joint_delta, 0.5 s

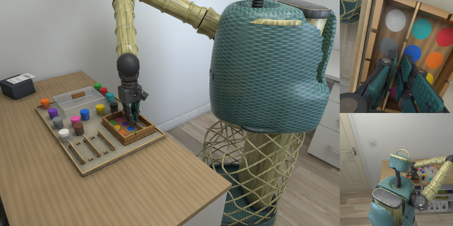R joints 116 15 61 118 104 60 -30, 549 98 49, 1 0 -100, 84 55 1, 10. Torso joints 558. Base. Camera 494 992 623, -10 -84 -53, -99 11 2

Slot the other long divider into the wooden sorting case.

R509505508500513509497503 B500500500
